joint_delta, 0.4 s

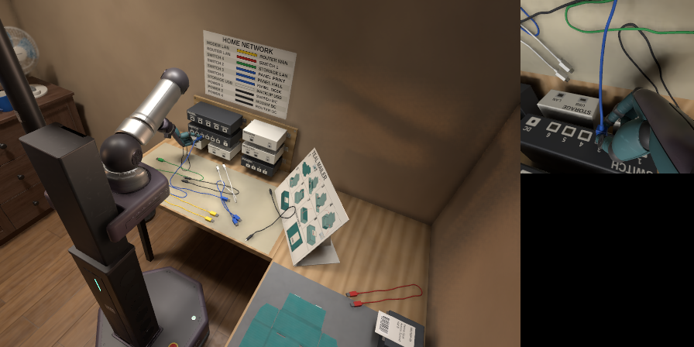R joints -10 74 35 85 -108 69 -42, 615 142 135, 80 -59 -8, -7 4 -100, 0, tips 17 35 124, 16 56 126, 7 45 63, -10 43 56, -22 42 51. Torso joints 782. Base. Camera -411 -650 997, 71 29 -64, 45 -89 9

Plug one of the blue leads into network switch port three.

R510500510474531487446500t504533484i507466480m500500500r500500501l500500500 B500500500
